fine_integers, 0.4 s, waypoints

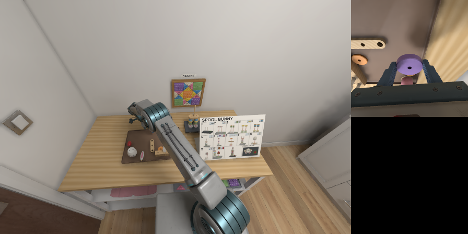R 637 281 838, 6 -37 -93, 98 18 -1, 55. Base. Camera 5 145 1561, 71 -5 -70, -7 -100 0
63687,28092,83807,18035,21766,-3612,5518,0,0,0

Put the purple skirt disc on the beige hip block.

66071,16219,92633,18499,21442,-3643,4519,2,2,0
